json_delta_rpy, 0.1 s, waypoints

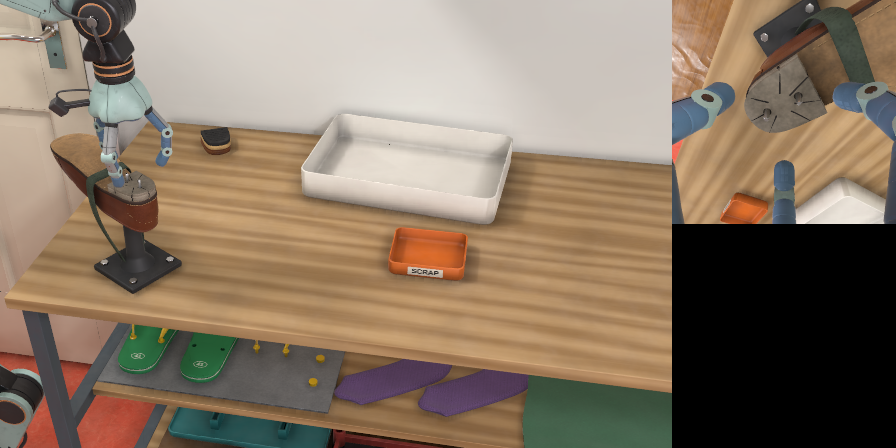R 495 22 222, 0 0 -100, 0 100 0, 79, tips 0 -47 147, 41 24 147, -41 24 147. Base. Camera 1062 -1093 912, -17 81 -56, 98 20 -1

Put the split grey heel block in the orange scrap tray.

{"arm": {"position": {"x": 0.0, "y": 0.0, "z": -6.0}, "rotation": {"roll": -0.2, "pitch": -0.1, "yaw": -0.8}, "grip": 0.51, "thumb": {"thumb_x": 0.0, "thumb_y": 5.0, "thumb_z": 0.0}, "index": {"index_x": -4.0, "index_y": -3.0, "index_z": 0.0}, "middle": {"middle_x": 4.0, "middle_y": -3.0, "middle_z": 0.0}}}
